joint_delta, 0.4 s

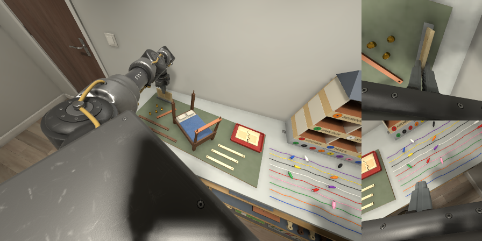R joints 117 55 -126 138 -58 -33 -21, 488 -320 1095, 57 6 -82, 9 -100 -1, 0. L joints 76 42 -125 17 -61 38 6, 528 671 901, 0 0 -100, 95 30 0, 5. Torso joints 845. Base. Head 46 53. Camera 102 53 1532, 42 43 -80, 72 -69 0

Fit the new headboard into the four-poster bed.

R500500500500500500500501 L535529621526405382441495 B500500500
